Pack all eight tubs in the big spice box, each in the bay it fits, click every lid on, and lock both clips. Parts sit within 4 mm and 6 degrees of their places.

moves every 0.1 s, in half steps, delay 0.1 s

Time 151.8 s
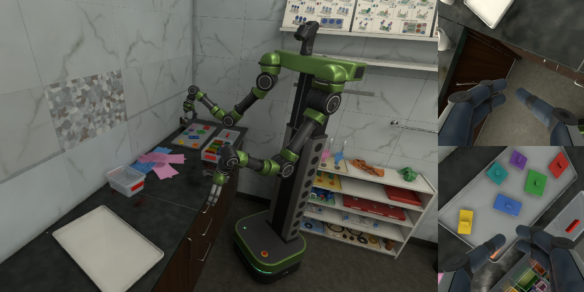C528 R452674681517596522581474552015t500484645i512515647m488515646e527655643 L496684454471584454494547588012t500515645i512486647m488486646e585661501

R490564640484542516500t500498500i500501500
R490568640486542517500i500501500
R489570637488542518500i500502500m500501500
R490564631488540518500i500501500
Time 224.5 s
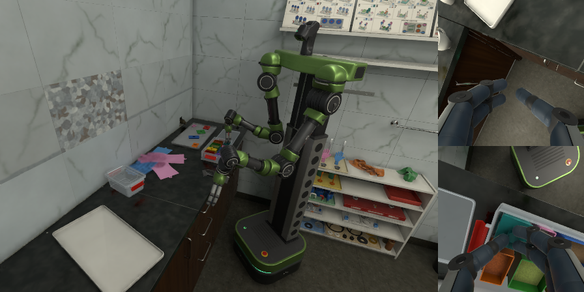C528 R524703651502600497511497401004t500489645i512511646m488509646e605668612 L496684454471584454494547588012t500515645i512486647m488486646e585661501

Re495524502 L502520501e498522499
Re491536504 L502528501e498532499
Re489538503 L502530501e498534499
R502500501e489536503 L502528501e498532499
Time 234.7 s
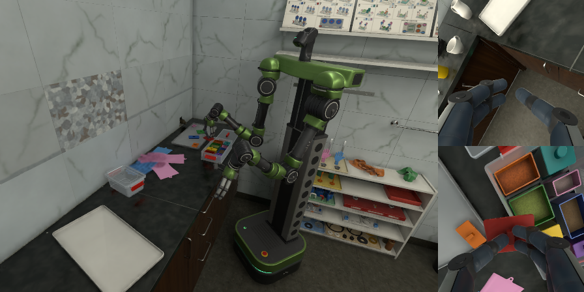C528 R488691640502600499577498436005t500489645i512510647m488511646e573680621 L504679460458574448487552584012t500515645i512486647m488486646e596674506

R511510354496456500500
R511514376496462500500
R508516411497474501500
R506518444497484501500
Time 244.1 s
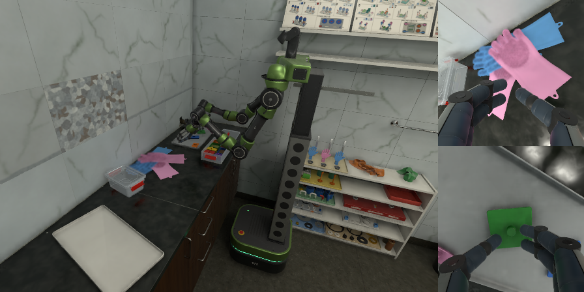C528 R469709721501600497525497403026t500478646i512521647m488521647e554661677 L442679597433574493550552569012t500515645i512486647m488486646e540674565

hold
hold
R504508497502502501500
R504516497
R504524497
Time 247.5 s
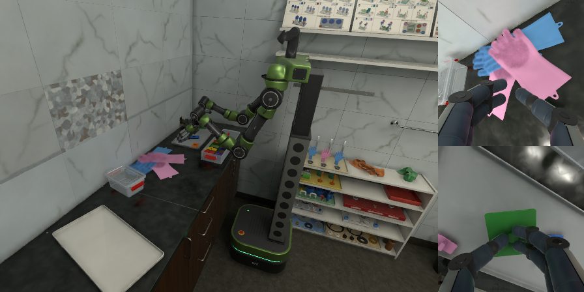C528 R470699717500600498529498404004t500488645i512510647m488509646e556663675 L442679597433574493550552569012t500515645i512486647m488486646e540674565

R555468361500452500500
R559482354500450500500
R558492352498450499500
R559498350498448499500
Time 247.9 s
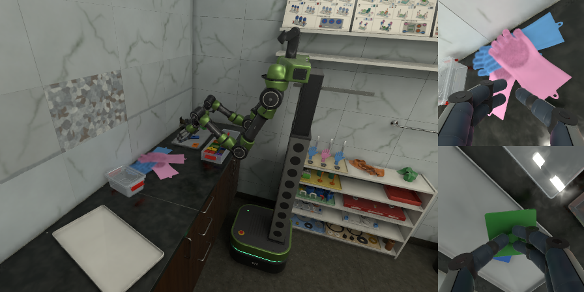C528 R479692695500600499553499415004t500488645i512510647m488509646e566670666 L442679597433574493550552569012t500515645i512486647m488486646e540674565

R559500350498448499500
R559502350498448499500
R560504353497450501500
R557506358497450501500
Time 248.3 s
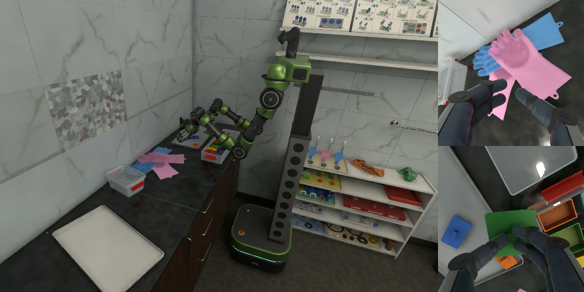C528 R489691669501600499576499435004t500488645i512510647m488509646e579676658 L442679597433574493550552569012t500515645i512486647m488486646e540674565

R551510373497456501500
R542514393498462499500
R529516425498474499500
R519516453498484499500
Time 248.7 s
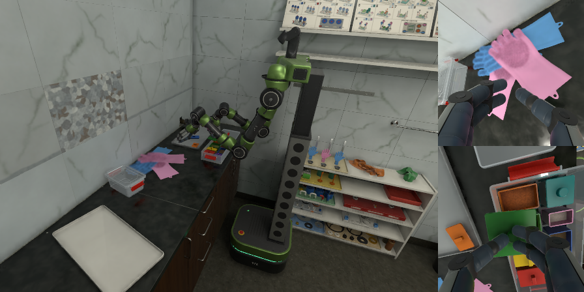C528 R498693647501600499591499458004t500488645i512510647m488509646e588678655 L442679596433574493550552569012t500515645i512486647m488486646e540674565

R510512478498492499500
hold
R504502497t500510496i500489495
hold
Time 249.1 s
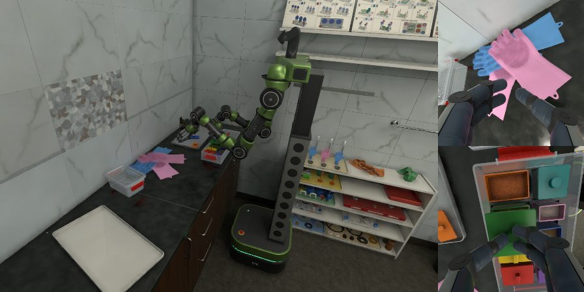C528 R500695641501600498594498465004t500488645i512510647m488509646e591678654 L442679597433574493551552569012t500515645i512486647m488486646e540674565

hold
hold
R502506501503500499500
R500516500504500497500
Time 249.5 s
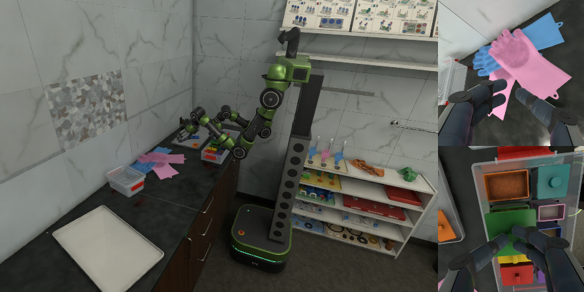C528 R500695641501600498594498465004t500488645i512510647m488509646e591678654 L442679597433574493550552569012t500515645i512486647m488486646e540674565

R500530500504498497500
R500536500
R502534501
R502526501
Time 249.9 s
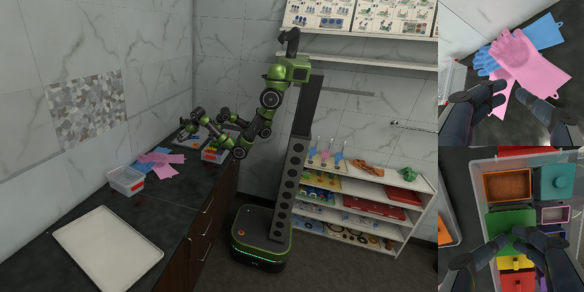C528 R500700641503600500594497465004t500488645i512510647m488509646e591679654 L442679596433574493551552569012t500515645i512486647m488486646e540674565

R502520501
R503516499
R503514499
R504518500
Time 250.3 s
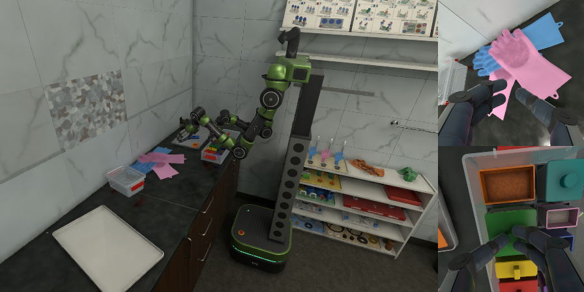C528 R500703641503600500594498466004t500489645i512510647m488509646e593679655 L442679597433574493550552569012t500515645i512486647m488486646e540674565

hold
hold
R503514499501500498500
hold
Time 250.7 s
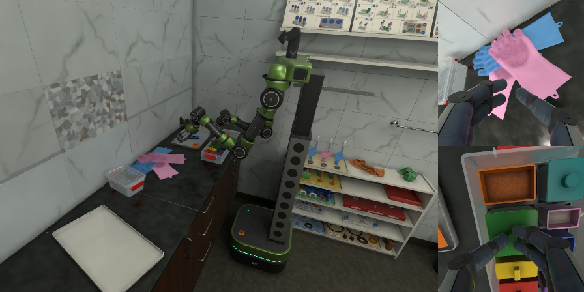C528 R500704641502600500594499466004t500489645i512510646m488510646e593679655 L442679596433574493550552569012t500515645i512486647m488486646e540674565

Rt500510496i500491497
hold
R504510500t500505498i500495498m500496498
R504502500t500500501i500499500m500499500
R504498500t500498500i500502500m500502500
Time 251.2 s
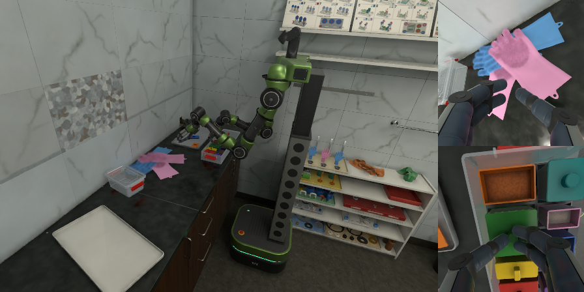C528 R500704641502600501594499466004t500489645i512511646m488510646e593679655 L442679597433574493550552569012t500515645i512486647m488486646e540674565

Rt500497500i500503500m500503500
Rt500496500i500504500m500504500
Rt500494500i500506500m500507500
Rt500493500i500506500m500508500
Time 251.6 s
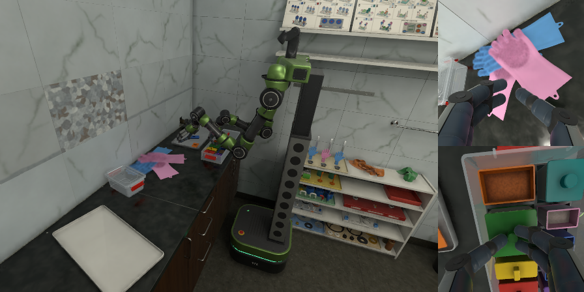C528 R500704641503600501594498466011t500486645i512514647m488513646e593679655 L442679597433574493550552569012t500515645i512486647m488486646e540674565

Rt500492501i500504500m500505500
hold
Rt500497501
R500496500
R500488500
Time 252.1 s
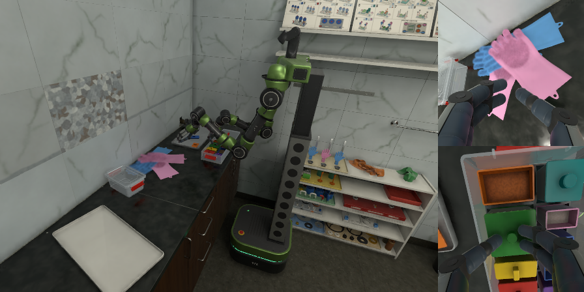C528 R500704641503600501594498466023t500479645i512519647m488519646e593679655 L442679596433574493550552569012t500515645i512486647m488486646e540674565

R502474501
R503456499t500502500
R503456499
R503470499
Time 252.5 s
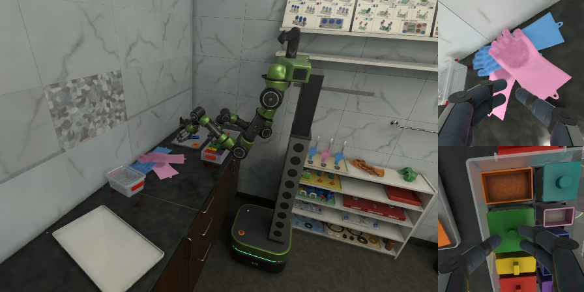C528 R500700641502600501594498465024t500478646i512519647m488519646e592679654 L442679597433574493551552569012t500515645i512486647m488486646e540674565

R502486501
hold
hold
hold
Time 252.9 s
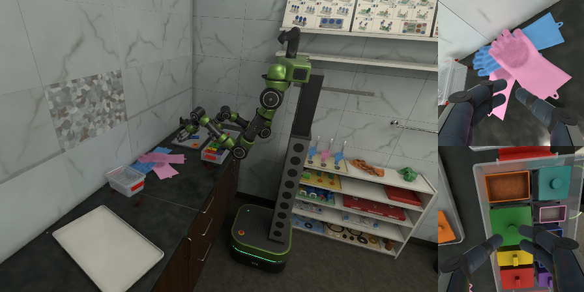C528 R500696641503600501594498466022t500480646i512519647m488519646e590678654 L442679597433574493550552569012t500515645i512486647m488486646e540674565

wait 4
R504494500 L503494499
R504482500e498482499 L503482499e497482501
R503466499e498466499 L502466501e500466500
R502458501e500456500 L502458501e500456500
R502464501e500462500 L503464499e500462500
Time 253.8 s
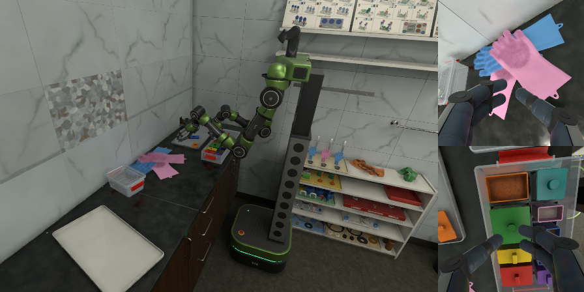C528 R500694641503600501594498465022t500480646i512519647m488519646e590676654 L442677596433574493550552569012t500515645i512486647m488486646e540671565

L503478499
hold
hold
R500496500500502500500
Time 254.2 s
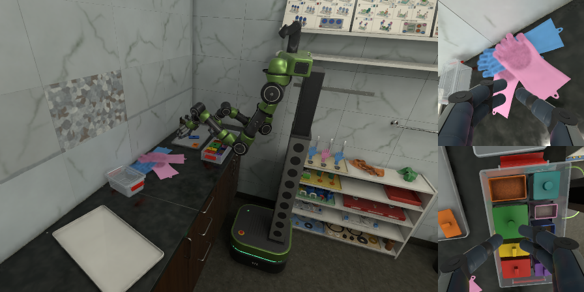C528 R500689641503600501594498466022t500480646i512519647m488519646e590671654 L442672596433574493551552569012t500515645i512486647m488486646e540667565

R496490503500508500500
R488486505500516500500
R474484511500532500500
R455488516500548500500
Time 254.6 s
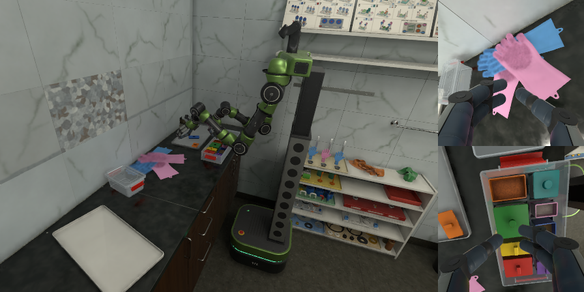C528 R499688641503600500592498462022t500480646i512519647m488519646e589671654 L442672596433574493550552569012t500515645i512486647m488486646e540667565

R437496525500568500500
R423504529499582502500
R417512532499590502500
R414516533499594502500t500501500
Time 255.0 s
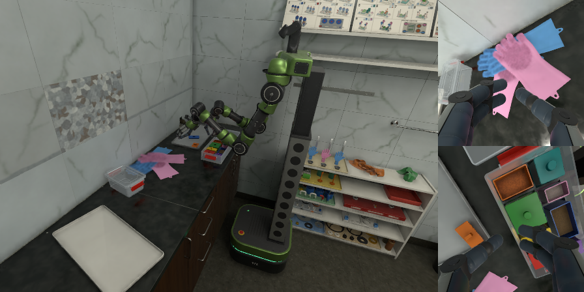C528 R489688645503600499573497432022t500480646i512519647m488519646e577668651 L442672596433574493550552569012t500515645i512486647m488486646e540667565

R413522535500594500500i500499500m500499500
R413526535502594501500
R416536534502590501500
R422546530501584503500
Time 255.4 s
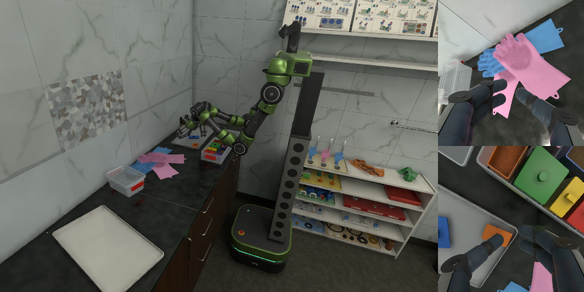C528 R474692650502600497525497403020t500481646i512518647m488518646e559659650 L442672596433574493550552569012t500515645i512486647m488486646e540667565

R444562524501564503500
R466572516501542503500
R487568507
R496550503
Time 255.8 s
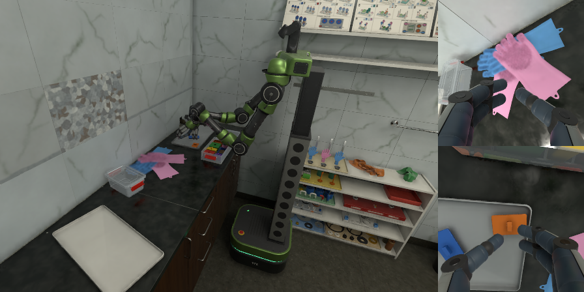C528 R462702655500600497484497401020t500481646i512518646m488518646e545649650 L442672596434574493551552569012t500515645i512486647m488486646e540667565

R502528501
R502512501
hold
hold
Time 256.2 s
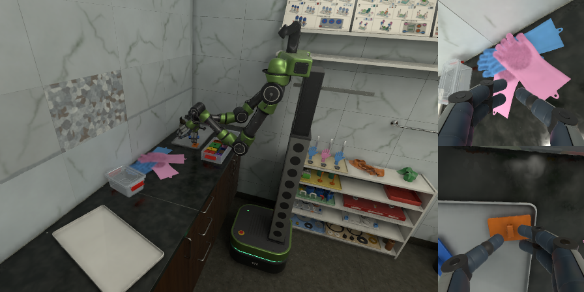C528 R461708655500600497481497402020t500481646i512518646m488518646e544648650 L442672596433574493550552569012t500515645i512486647m488486646e540667565

hold
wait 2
R504508500500502500500
R506518501
R505524503
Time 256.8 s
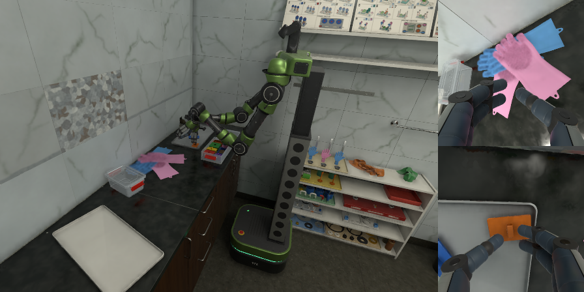C528 R461709655499600497481497402020t500481646i512518646m488518646e544648650 L442672596433574493550552569012t500515645i512486647m488486646e540667565

R505526503
hold
R502508501
hold
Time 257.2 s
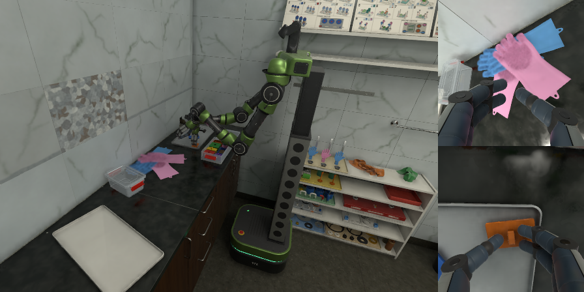C528 R462713655500600497480497402020t500481646i512518646m488518646e544648650 L442672596433574493551552569012t500515645i512486647m488486646e540667565

Rt500504500i500496500m500497500
Rt500505500i500495500m500496500
Rt500505500
Rt500505500i500495500m500496501
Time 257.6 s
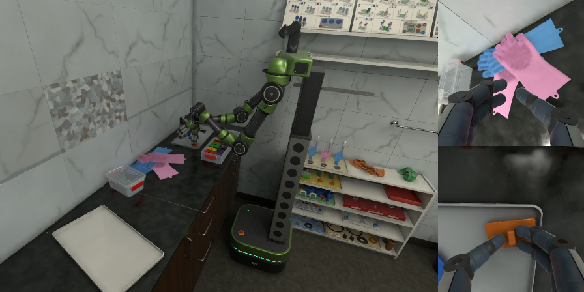C528 R462713655499600498480497402014t500484646i512515647m488515646e544648650 L442672596433574493550552569012t500515645i512486647m488486646e540667565

Rt500505500i500495500m500496501
Rt500505500i500498500m500496500
Rt500505500i500501500m500494500
R504500500t500503499i500497499m500497499
Rt500507496i500493497m500494497
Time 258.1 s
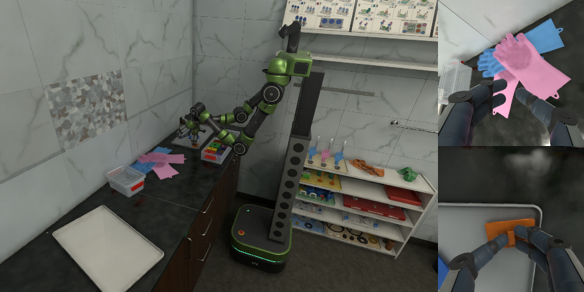C528 R462713655499600498480497402007t500488646i512513647m488512648e544648650 L442672596433574493550552569012t500515645i512486647m488486646e540667565

Rt500510495i500489496m500491496
Rt500511495m500491496
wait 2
R502488501
R502474501
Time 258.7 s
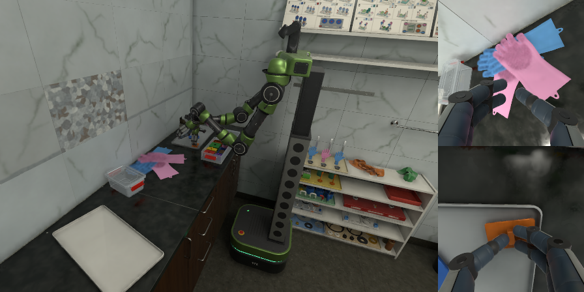C528 R462714655499600497480497402005t500489645i512511646m488511647e544648650 L442672596433574493550552569012t500515645i512486647m488486646e540667565

R502448501
R508426502500496500500
R524412502500480500500
R547414501500460500500
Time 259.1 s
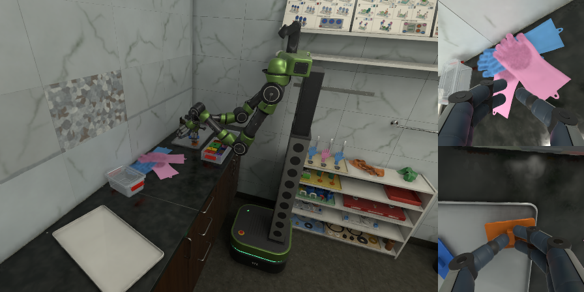C528 R462706655499600497481497402005t500489645i512511646m488511647e545649650 L442672596434574493551552569012t500515645i512486647m488486646e540667565

R572430502500440500500
R588450505500426500500
R597470505500416500500
R599482506499414502500
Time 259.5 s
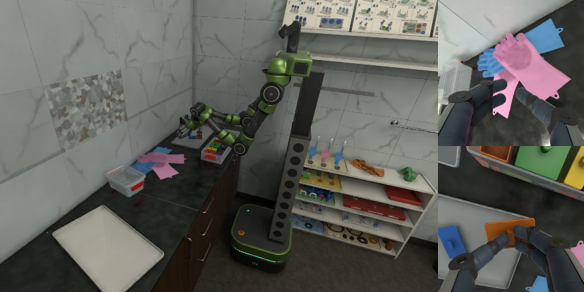C528 R472694656500600497511497401005t500489645i512511646m488511647e557658651 L442672596434574493551552569012t500515645i512486647m488486646e540667565

R599492506499412502500
R599498506499414502500
R597502505499414502500
R593504505499418502500
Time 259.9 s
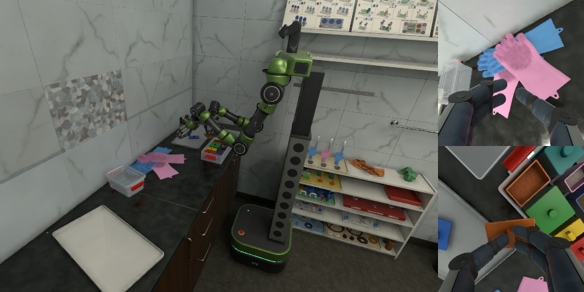C528 R488692657501600496559497419005t500489645i512511646m488511647e578668655 L442672596434574493551552569012t500515645i512486647m488486646e540667565

R582508504499426502500
R569512503500438500500
R551516503500456500500
R533516502500472500500
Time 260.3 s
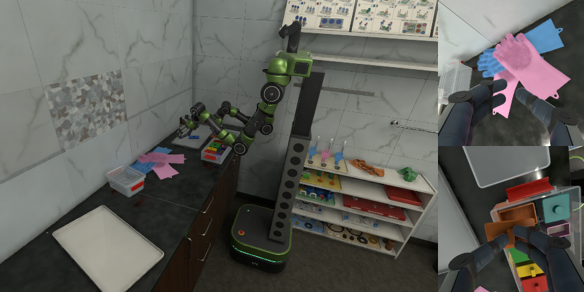C528 R503693657502600497588497453005t500489645i512511646m488511647e596672657 L442672596433574493551552569012t500515645i512486647m488486646e540667565

hold
R507506499
hold
R503500499498500499500
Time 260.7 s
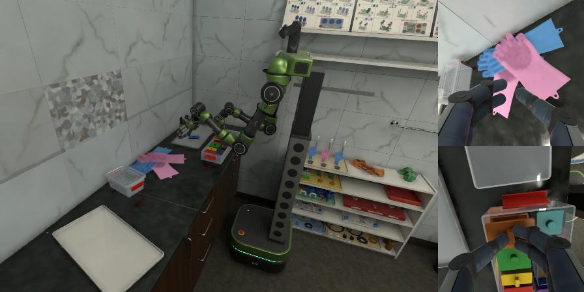C528 R507695658502600497593497464005t500489645i512511646m488511647e602673658 L442672596433574493550552569012t500515645i512486647m488486646e540667565

hold
hold
hold
R500508500504500500500
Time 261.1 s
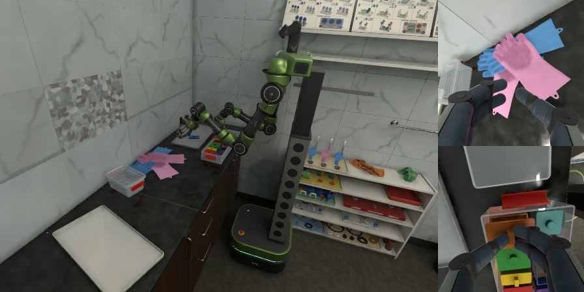C528 R507695658502600496593496465005t500489645i512511646m488511647e601673658 L442672596433574493550552569012t500515645i512486647m488486646e540667565

R499518497507502499500
R499530497
R501536498
R503534499
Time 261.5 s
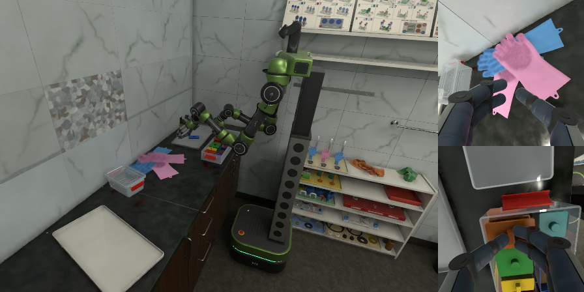C528 R506699658503600499593497464005t500489645i512511646m488511647e602673658 L442672596433574493550552569012t500515645i512486647m488486646e540667565

R503526499
R503520499
R502518501
R502516501
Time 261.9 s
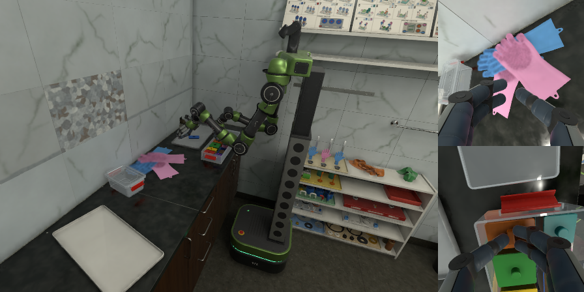C528 R506703658503600499593497464005t500489645i512511646m488511647e604673658 L442672596433574493550552569012t500515645i512486647m488486646e540667565

R503518499
hold
hold
hold
R503508499t500505498i500495498m500495498
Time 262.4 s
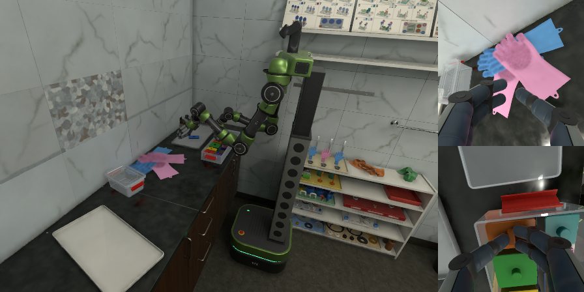C528 R506704657502600499593498464005t500490645i512511646m488512646e604673658 L442672596433574493550552569012t500515645i512486647m488486646e540667565

R504500500t500499500i500499500m500499500
Rt500498500i500501500m500502500
Rt500497500i500503500m500503500
R503500499t500496500i500504500m500504500
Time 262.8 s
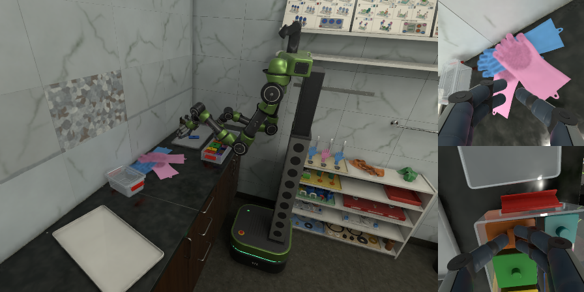C528 R506704657503600499593497464008t500488645i512512647m488513647e604673658 L442672596434574493551552569012t500515645i512486647m488486646e540667565

L504498500
hold
R503498499t500497501
R502488501
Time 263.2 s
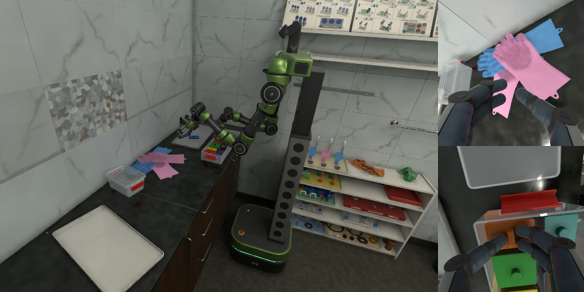C528 R506704657503600499593497464013t500486644i512516647m488516647e604673658 L442672597433574493550552569012t500515645i512486647m488486646e540667565

R499476502
R488468509500508500500
R472466521500518500500t500499500i500501500
R444472540500536500500
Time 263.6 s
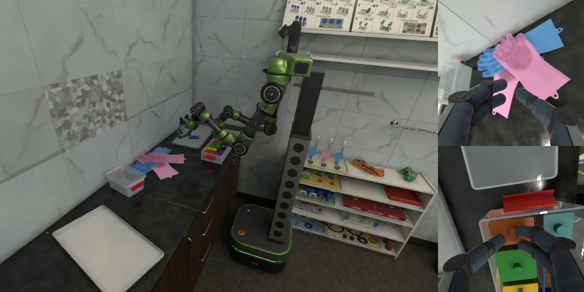C528 R505700658503600499592497462016t500484645i512516647m488516647e602673658 L442672597433574493550552569012t500515645i512486647m488486646e540667565

R417478560500552500500t500498500m500501500
R393486576500566500500
R378490586502576501500
R371496591502580501500
